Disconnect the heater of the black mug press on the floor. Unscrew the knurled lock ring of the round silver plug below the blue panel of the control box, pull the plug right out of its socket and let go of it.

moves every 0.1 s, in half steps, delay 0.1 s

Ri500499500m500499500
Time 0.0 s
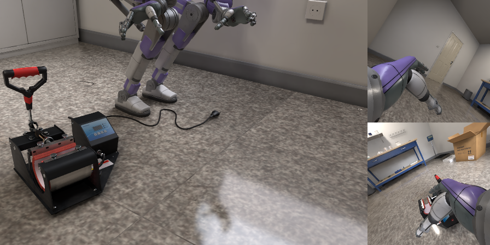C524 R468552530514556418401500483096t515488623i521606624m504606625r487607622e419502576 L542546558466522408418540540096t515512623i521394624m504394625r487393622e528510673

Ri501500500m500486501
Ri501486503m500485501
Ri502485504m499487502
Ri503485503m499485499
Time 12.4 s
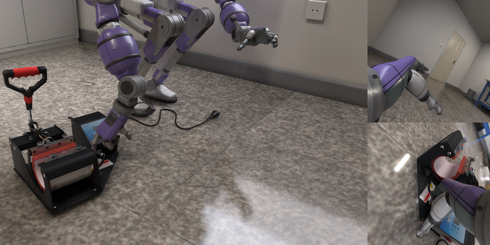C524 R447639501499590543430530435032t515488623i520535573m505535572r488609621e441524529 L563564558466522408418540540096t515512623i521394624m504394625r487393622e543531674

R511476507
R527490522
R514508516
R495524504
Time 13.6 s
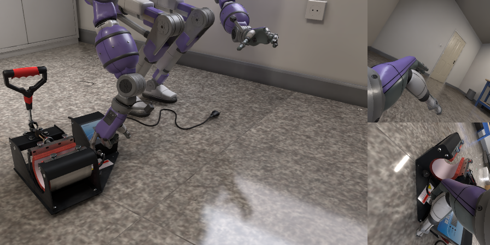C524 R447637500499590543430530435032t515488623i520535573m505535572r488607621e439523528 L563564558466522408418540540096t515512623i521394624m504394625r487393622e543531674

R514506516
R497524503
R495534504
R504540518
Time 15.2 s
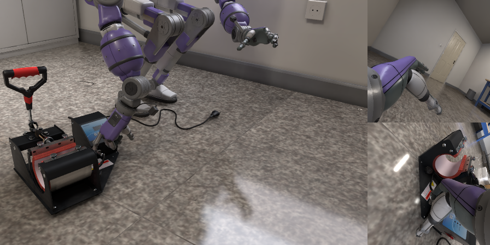C524 R449642503498590543430529435032t515488623i520535573m505535572r487617618e443525529 L563564558466522408418540540096t515512623i521394624m504394625r487393622e543531674

R481480477
R498456488
R520460510
R530484523e483496506
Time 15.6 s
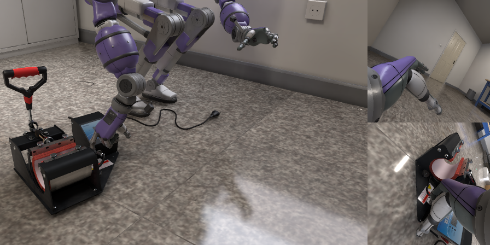C524 R447637500499590543430530435032t515488623i520535573m505535572r488607621e439523527 L563564558466522408418540540096t515512623i521394624m504394625r487393622e543531674

R514508516
R494524502
R496534506
R506540517
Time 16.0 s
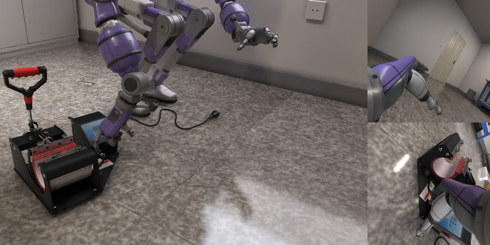C524 R449638502498590543430529435032t515488623i520535573m505535572r488609620e439523529 L563564558466522408418540540096t515512623i521394624m504394625r487393622e543531674

R495530504
R477512483
R481478477
R498456488
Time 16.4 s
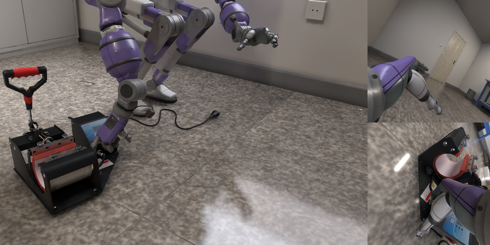C524 R446642501499590543430530435032t515488623i520535573m505535572r488608621e445526530 L563564558466522408418540540096t515512623i521394624m504394625r487393622e543531674

R519462510
R528482524
R514508516
R496524501
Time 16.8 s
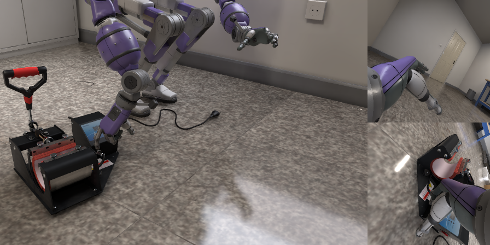C524 R450636503499590543430530435032t515488623i520535573m505535572r489608621e437522528 L563564558466522408418540540096t515512623i521394624m504394625r487393622e543531674

R498534505
R505540515
R492530503
R476510481
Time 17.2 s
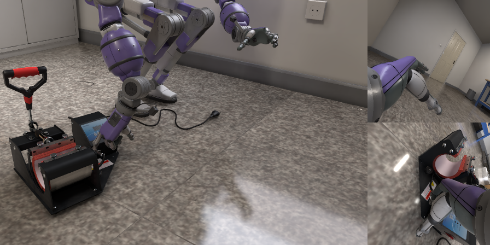C524 R449642503498590543430529435032t515488623i520535573m505535572r487617618e443525530 L563564558466522408418540540096t515512623i521394624m504394625r487393622e543531674

R481478477
R498456488
R521462512
R530482523
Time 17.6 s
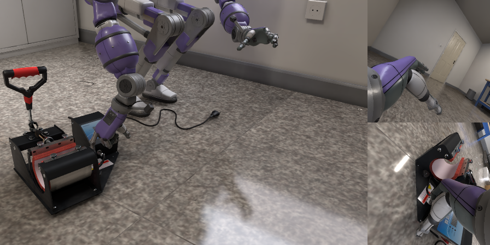C524 R447637500499590543430530435032t515488623i520535573m505535572r488607621e439523528 L563564558466522408418540540096t515512623i521394624m504394625r487393622e543531674

R514508516
R495524504
R496534506
R505540515
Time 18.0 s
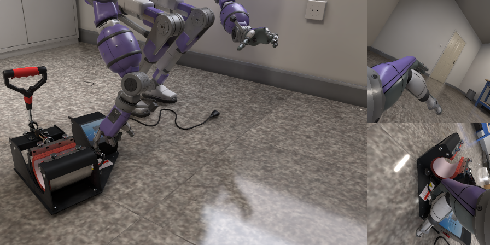C524 R449638502498590543430529435032t515488623i520535573m505535572r488609621e439523528 L563564558466522408418540540096t515512623i521394624m504394625r487393622e543531674

R494530502
R478510480
R481478477
R498456488e448472487
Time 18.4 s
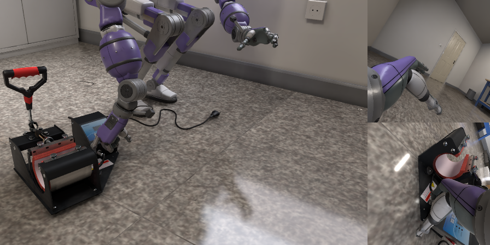C524 R446642501499590543430530435032t515488623i520535573m505535572r488608621e445526529 L563564558466522408418540540096t515512623i521394624m504394625r487393622e543531674

R520462510
R528484524
R512508517
R496522501
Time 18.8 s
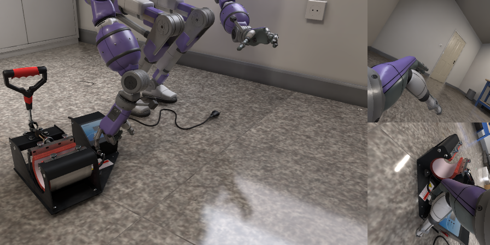C524 R450636503499590543430530435032t515488623i520535573m505535572r488608621e437522528 L563564558466522408418540540096t515512623i521394624m504394625r487393622e543531674

R496534506
R504540516
R493530505
R478508480
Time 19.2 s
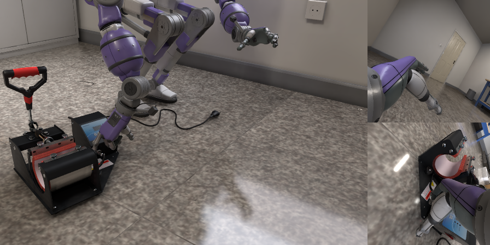C524 R449642503498590543430529435032t515488623i520535573m505535572r487616618e443525530 L563564558466522408418540540096t515512623i521394624m504394625r487393622e543531674

R488464466
R506426464
R514436480
hold
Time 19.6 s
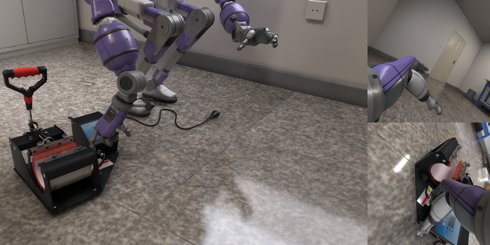C524 R448633497499590543430530435032t515488623i520535572m505535572r488607622e438521526 L563564558466522408418540540096t515512623i521394624m504394625r487393622e543531674

R502498499
hold
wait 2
Ri500500503
Ri501502523m500501500r500493501
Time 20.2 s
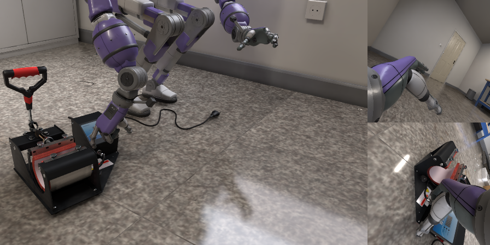C524 R448631497499590543430530435032t515488623i520535573m505535572r488607622e436519524 L563564558466522408418540540096t515512623i521394624m504394625r487393622e543531674

Ri500525548m501504501r500467498
Ri498553549m501506502r501439474
Ri496561528m501507502r502445453
Ri495546504r500469450
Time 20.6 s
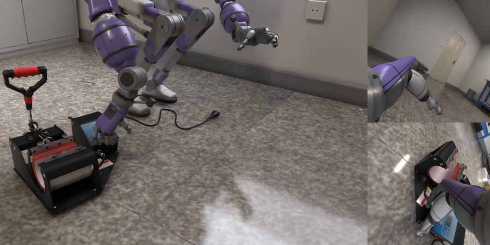C524 R448632497499590543430530435045t515488623i520557621m506539573r489571618e436519524 L563564558466522408418540540096t515512623i521394624m504394625r487393622e543531674

Ri497524496m500502500r500493471
Rm500501500r501498491
Rr501500496
R496502499500498500500t500509502i500495501r501500497
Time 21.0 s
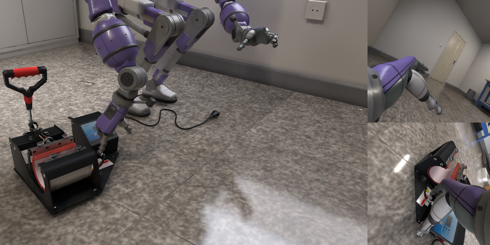C524 R448632497499590543430530435070t515488623i516603625m506543574r489540569e436519524 L563564558466522408418540540096t515512623i521394624m504394625r487393622e543531674

R487506498501496497500t500515501i500489501
R478510497501494497500t500515501i500488500
R475512496501492497500t500511500
R477516495501492497500t500511500i500493499
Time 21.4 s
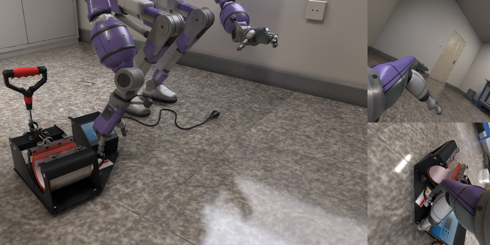C524 R446633496499590544432532434052t515501625i516592626m506544574r490540567e435519525 L563564558466522408418540540096t515512623i521394624m504394625r487393622e543531674

R480518497499494496500t500512500i500489500
R482518498499494496500t500512500i500487500
R482518498501494497500t500510500i500487500
R486518497501496497500t500509500i500488500
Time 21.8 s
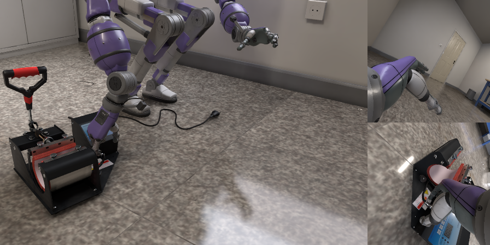C524 R441636496499590544436533431032t515514625i516580625m506544574r490540566e436520526 L563564558466522408418540540096t515512623i521394624m504394625r487393622e543531674

R486516497499496498500t500508500i500494500
R489516498t500502500i499496500
R490514497500498500500t500503500i499497500
R493510498500496500500t500505499i500494499r500500499
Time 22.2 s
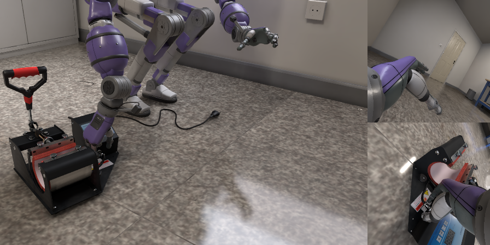C524 R438640495499590544439535429018t515524625i515570625m506544574r490540566e440523527 L563564558466522408418540540096t515512623i521394624m504394625r487393622e543531674

R494508500t500501500i500499500
R494506500t500506499i501494499
R497506499499500498500t501513497i502487497m500500497r500500497
Rt500499500i500501500m500500501r500500501
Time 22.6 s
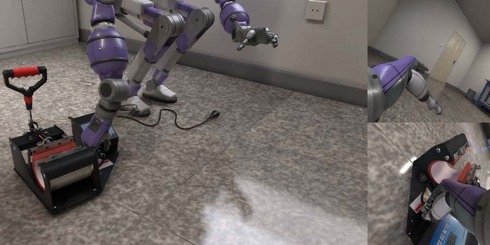C524 R437642495498590544440535428014t515526624i515566625m506544574r490540566e443524528 L563564558466522408418540540096t515512623i521394624m504394625r487393622e543531674

R500502500t500496501m500500501r500500501
Ri498509502
Ri499503501
Rt500499500
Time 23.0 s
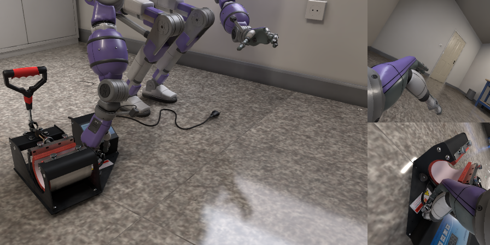C524 R437642495499590544440535428013t515527624i515567625m507544574r490540566e443525528 L563564558466522408418540540096t515512623i521394624m504394625r487393622e543531674

Rt500506500i500496500
Ri501494500
hold
Rt500505500i501494500
Rt500504500i500494500
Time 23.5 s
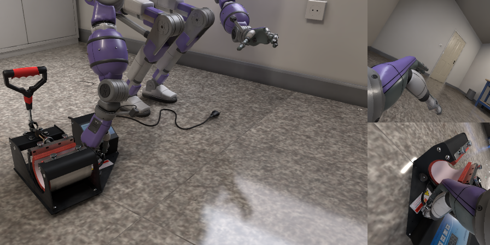C524 R437642495499590544440535428006t515532624i516563626m507544574r490540566e443525528 L563564558466522408418540540096t515512623i521394624m504394625r487393622e543531674

Rt500504500i500494500
Rt499500500
Rt501510496i502490496m500500499r500500499
Rt502522491i504479490m500500497r500500497
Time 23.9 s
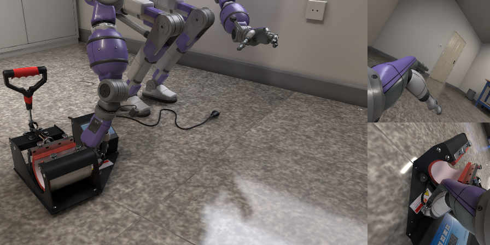C524 R437642495499590544440535428002t515534625i516558626m507544574r490540566e443525528 L563564558466522408418540540096t515512623i521394624m504394625r487393622e543531674

Rt504531485i506471484
R501500497t503529486m500500497r500500497
R506500494497498503500t503529487m500500497r500500497
R509498490495498504500m500500497
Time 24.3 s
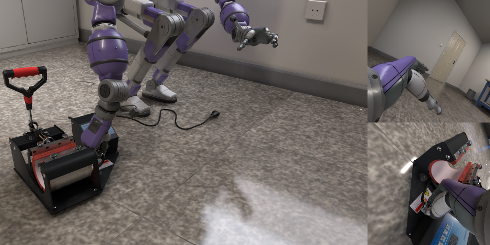C524 R437642495499590544440535428000t516537624i516557625m507544571r490540562e444525528 L563564558466522408418540540096t515512623i521394624m504394625r487393622e543531674

R512498485493500505500m500500497r500500497
R510500481492500503500
R506498475492498503500i506472486m500500497r500501497
R493498481493498505500
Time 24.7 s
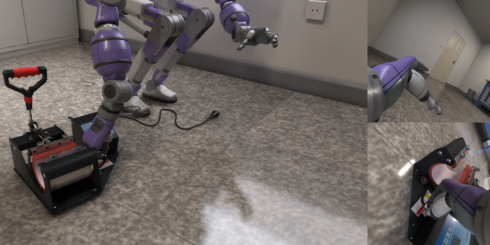C524 R438642492496591541439530426000t514536624i516556625m507544568r490540559e445525528 L563564558466522408418540540096t515512623i521394624m504394625r487393622e543531674

R488496483493500505500
R487496488495500504500t508530486i505474487m500500497r500501498
R493498492t511530486i505475487
R496500495
